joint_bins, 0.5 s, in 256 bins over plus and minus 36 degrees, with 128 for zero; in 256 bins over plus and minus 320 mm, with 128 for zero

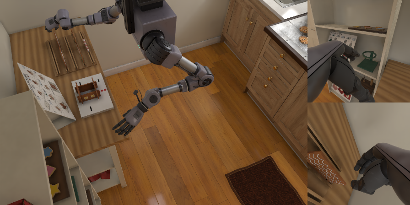R joints 11 44 69 15 -42 -15, 504 -717 181, 0 -62 -79, 100 2 -1, 23, tips 15 27 124, 22 66 125, 5 66 126, -11 40 66, -27 38 59. L joints -52 8 138 -35 -28 90, 297 300 244, 63 -29 -72, -63 -74 -25, 96, tips 15 12 123, 26 -105 124, 5 -106 125, -16 -106 122, -40 -102 103. Torso joints 713. Base. Camera 397 1039 1425, -22 -54 -81, -92 38 -1

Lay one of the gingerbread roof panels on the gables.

137 114 100 118 151 120 62 128 128 128 128 128 128 128 128 128 128 128 128 128 128 128 128 127 128 129 128 127 255 128 128 128 128 128 128 128 128 128 128 128 128 128 128 128 128 128 128 128
